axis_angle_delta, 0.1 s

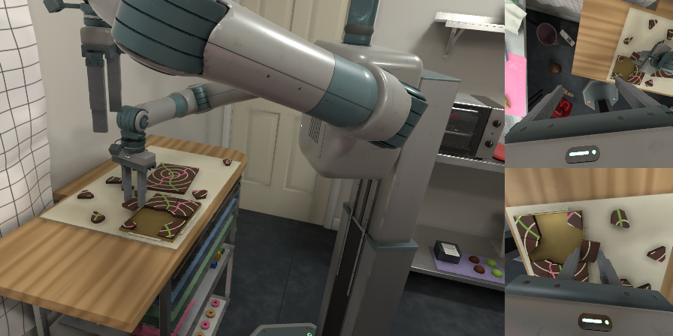R 589 -191 58, 1 0 -100, 83 -56 1, 43. L 585 104 413, 0 0 -100, 0 -100 0, 128. Base. Camera 421 842 634, -17 -90 -40, -99 14 10

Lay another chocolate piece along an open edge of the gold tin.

right position: -3.2 0.1 -0.6; rotation: 0.01 0.04 1.00 14.0; gripper: 3.9
left position: 0.0 0.0 0.0
base: 0.0 0.0 0.0
